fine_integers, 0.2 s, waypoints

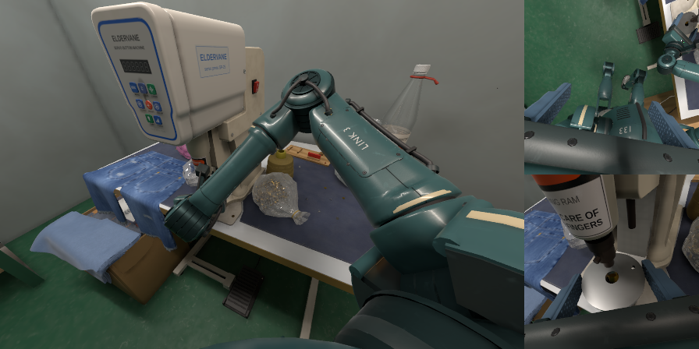R 520 -117 841, 80 -34 -50, -39 -92 0, 83. L 317 156 1237, 0 0 -100, 0 -100 0, 110. Base. Head -32 35. Camera 104 -47 1191, 69 -43 -57, -53 -85 0
51984,-11683,84072,25057,-5067,14558,8293,31650,15628,123671,31397,32,10,11000,0,0,0,-5577,6120

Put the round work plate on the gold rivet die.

53140,-12210,83842,25056,-5056,14577,7340,31635,15623,123675,31398,32,9,11000,-10,1,-1,-5577,6120
